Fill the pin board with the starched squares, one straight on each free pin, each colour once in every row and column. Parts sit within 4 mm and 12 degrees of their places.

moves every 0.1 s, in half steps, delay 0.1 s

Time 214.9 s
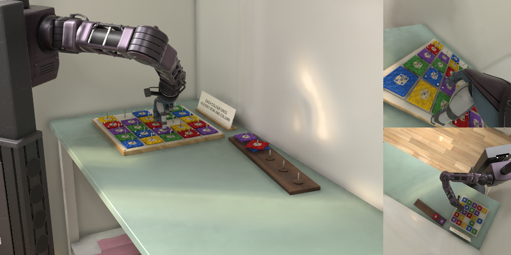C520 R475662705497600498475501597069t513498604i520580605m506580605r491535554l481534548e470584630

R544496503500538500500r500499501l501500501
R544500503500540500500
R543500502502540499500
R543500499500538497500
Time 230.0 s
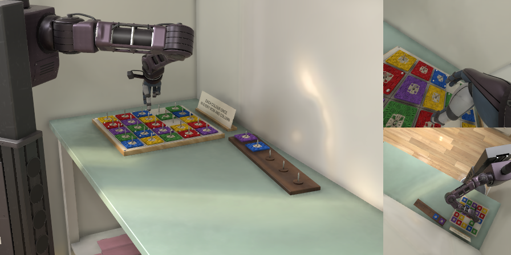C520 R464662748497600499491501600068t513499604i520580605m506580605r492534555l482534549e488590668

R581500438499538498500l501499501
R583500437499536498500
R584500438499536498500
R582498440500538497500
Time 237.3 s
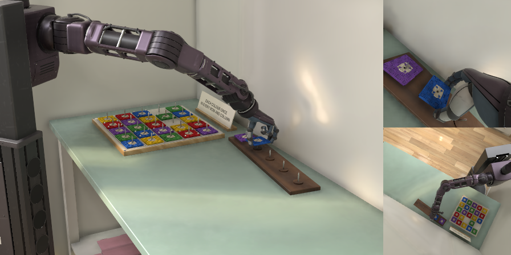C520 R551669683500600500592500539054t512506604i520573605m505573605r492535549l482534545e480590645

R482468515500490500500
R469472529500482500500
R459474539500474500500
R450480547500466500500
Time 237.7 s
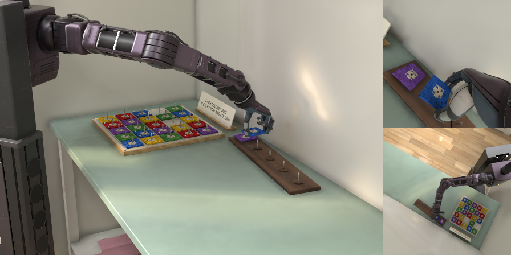C520 R545663688500600500586500550054t512506604i520573605m505573605r492535549l482534545e477589640

R445490554500464500500
R443496558500462500500
R442500556500462500500
R442500556501462502500
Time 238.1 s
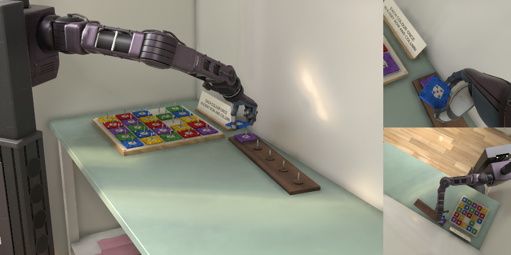C520 R534662699501600500570500572054t512506604i520573605m505573605r492535549l482534545e477589639

R443500555500462503500
R443500555498462501500
R442500556500462500500
R442498556500462500500
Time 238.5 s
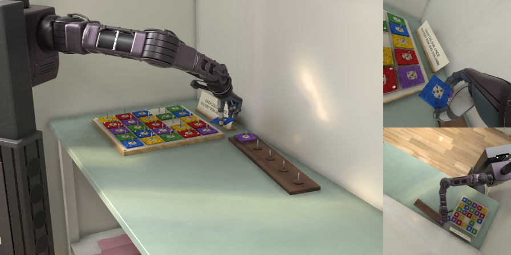C520 R523662711500600500548500588054t512506604i520573605m505573605r492535549l482534545e478588642

R442498556501462502500
R443500558501460502500
R443500555500462500500
R442498556500462500500
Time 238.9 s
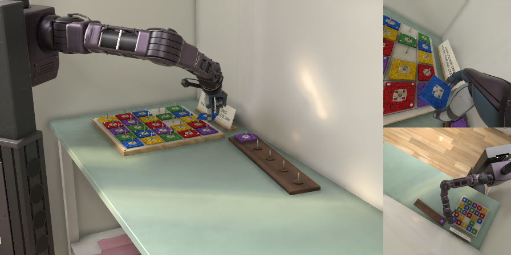C520 R511662722500600500521500598054t512506604i520573605m505573605r492535549l482534545e481589647

R442498556500462500500
R443500555500462500500
R443500555500462500500
R442500556500462500500
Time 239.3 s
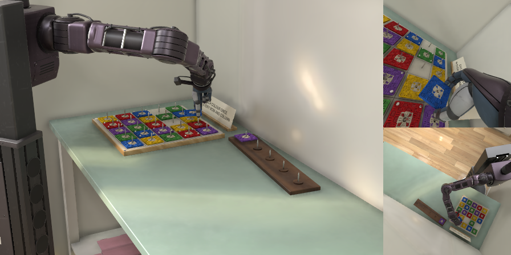C520 R500662734500600500493500600054t512506604i520573605m505573605r492535549l482534545e484589655

R443502555500462500500
R446506552501464502500i499497500m501497500
R450510547501468502500e512504555
R460514538500474500500e508502546
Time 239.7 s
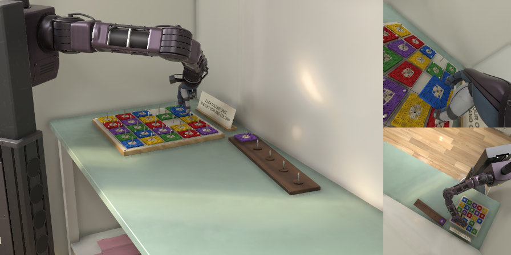C520 R489664745500600500468500595054t512506604i520573605m506573605r492535549l482534545e487590666

R471514528500482500500e506500540
R480512517500488500500e503502525
R487508509500494500500e501504512
R492506503
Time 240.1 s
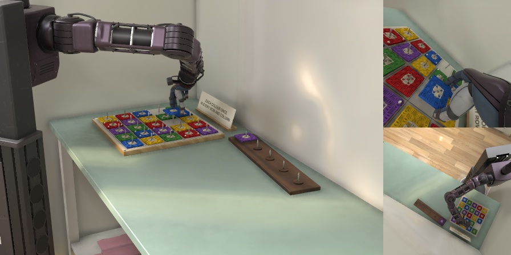C520 R485666749500600500459500591054t512506604i520573605m506573605r492535549l482534545e488591672

hold
hold
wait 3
R500500497
hold
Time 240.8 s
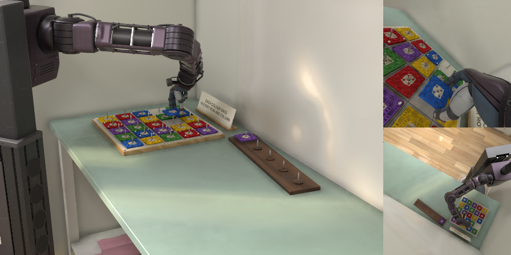C520 R485667749500600500459500591054t512506604i520573605m506573605r492535549l482534545e488591672

hold
hold
R498502501
R497504500
R497506500
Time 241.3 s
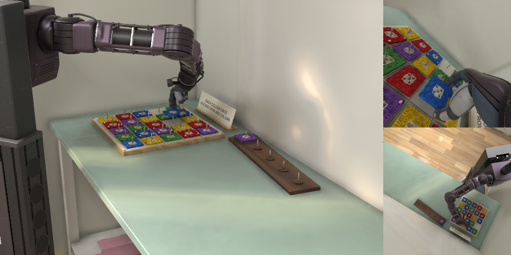C520 R485667749500600500459500591054t512506604i520573605m506573605r492535549l482534545e488591672

R497506500
R498508501
R498508501
R497508500
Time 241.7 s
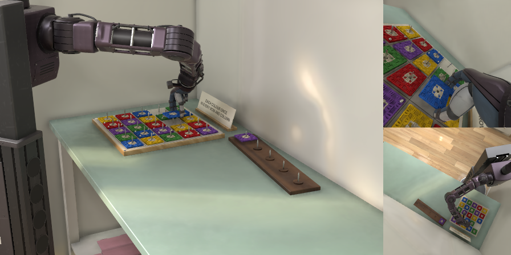C520 R485669749500600500459500591054t512506604i520573605m506573605r492535549l482534545e488592673

R497508500
hold
hold
hold
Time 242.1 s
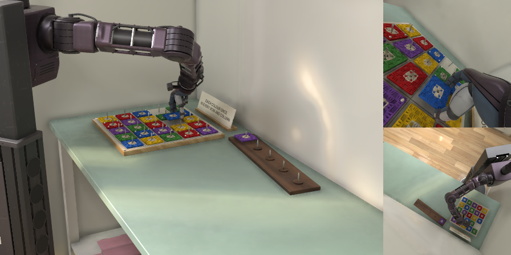C520 R485670749500600500459500591054t512506604i520573605m506573605r492535549l482534545e488592673

R496508501
R497516502
R498514501
R498508501
hold
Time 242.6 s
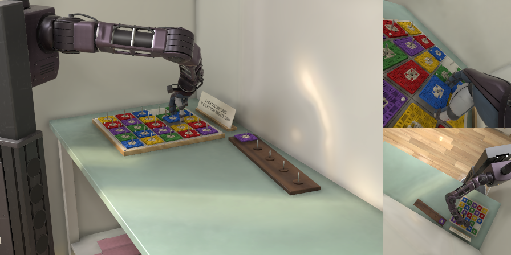C520 R485673749500600500459500591054t512506604i520573605m506573605r492535549l482534545e488593675

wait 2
R497498500t500503500i500498500m500498500
R497496500t499500500i500499500m500499500
R497492500t500498500i500502500m500502500
R497490500t500496500i500505500m500505500
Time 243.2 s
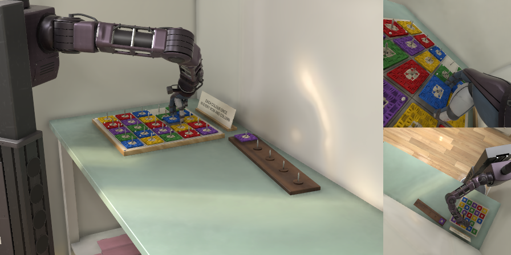C520 R485673749500600500459500591056t512505604i520573605m506574605r492535549l482534545e488593674

R497484500t501493500i500508500m500508500r500500501l500500501
R498478501t500494500i500505500m500505500r500498503l500499503
R498468501t500497500m499502500
R499466498r500499503l501499503
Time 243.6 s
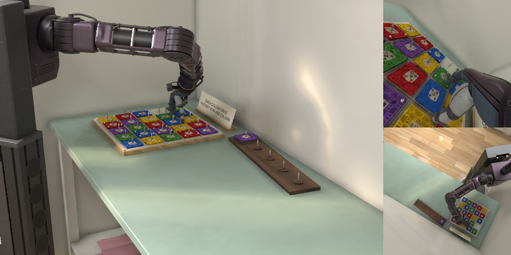C520 R485669749500600500459500591069t512498604i520580605m506580605r492534551l482533547e488592673

R507470493500506500500
R517478486500514500500r500500502
R527482479500524500500l500500501
R535484470500530500500
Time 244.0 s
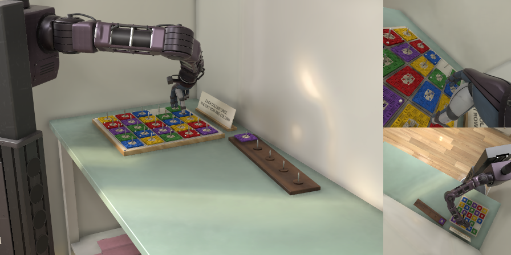C520 R487664747500600500465500594069t512498604i520580605m505580605r492533554l482533549e487590667

R542490466500534500500r500501501
R545494463500538500500
R548498464499538498500
R548500464499538498500
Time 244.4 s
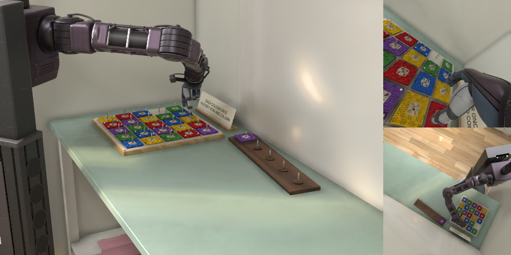C520 R497662740499600500490500599069t512498604i520580605m505580605r492534555l482533550e486589659

R547500462500538500500
R547500462500538500500
R547498462500538500500
R546498465499538498500
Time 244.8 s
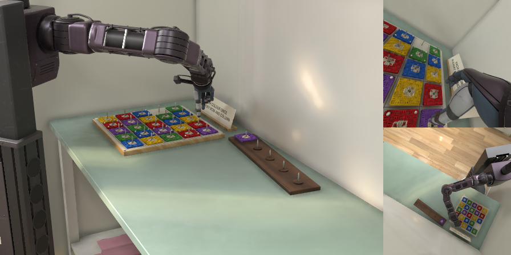C520 R507662732499600500517500599069t512498604i520580605m505580605r492534555l482533550e483589652

R546498465499538498500
R546500465500538500500
R547500462500538500500
R547500462499538498500
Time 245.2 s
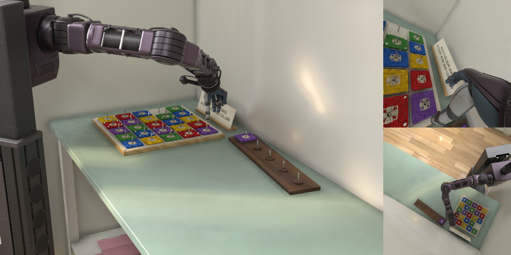C520 R517662724499600500543500590069t512498604i520580605m505580605r492534555l482533550e482589649

R548498464499538498500
R548498464500538500500
R548498464500538500500
R548500464499538498500
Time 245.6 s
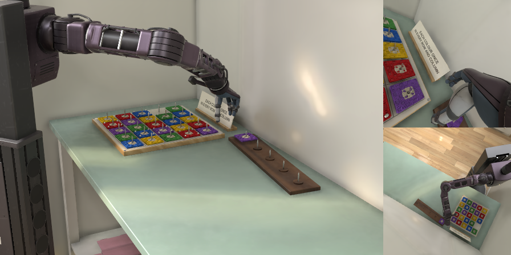C520 R527662716499600500566501575069t512498604i520580605m505580605r492534555l482533550e481589647

R548502464499540498500
R545504466500538500500
R541508468502534499500
R536510472499528498500
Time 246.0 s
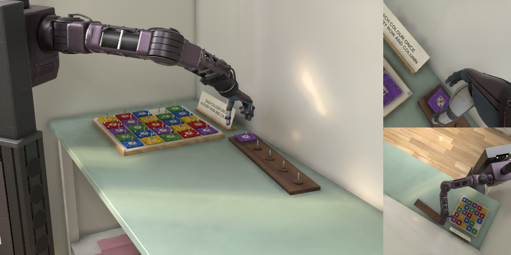C520 R537663708499600500584501554069t512498604i520580605m505580605r492534555l482533550e481589648

R527512479499522498500
R517514486499516498500
R509512491500510500500
R504508495500506500500
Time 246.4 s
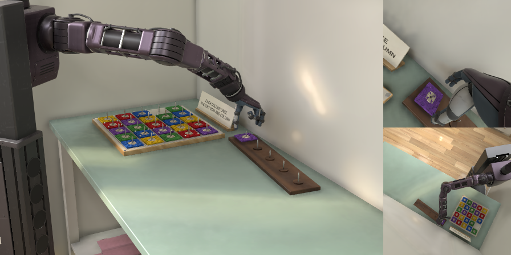C520 R543666704500600500591500541069t512498604i520580605m505580605r492534555l482533550e482589650

hold
R498500501
hold
hold
hold
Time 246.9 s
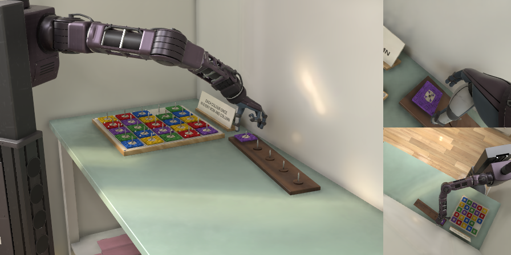C520 R543667704500600500592500539069t512498604i520580605m505580605r492534555l482533550e483589650

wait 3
R500514503
R500530503
R498540501
R498538501
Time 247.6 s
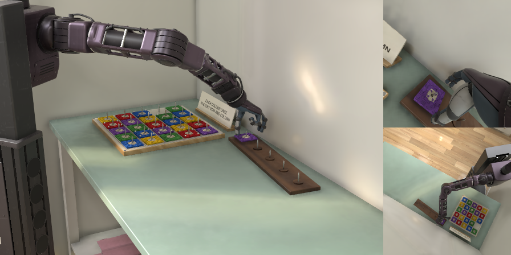C520 R544672704500600500592500539069t512498604i520580605m505580605r492534555l482533550e484591653

R497526502
R497514500
hold
hold
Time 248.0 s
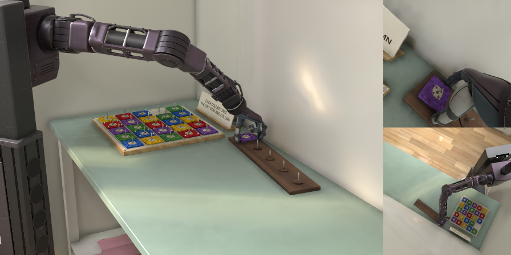C520 R543676704500600500592500539069t512498604i520580605m505580605r492534555l482533550e484592656

hold
Rt500505500i500495500m500495500
hold
Rt500505500i500495500m500495500
Rt500505500i500495500m500495500
Rt500505500i500495500m500495500
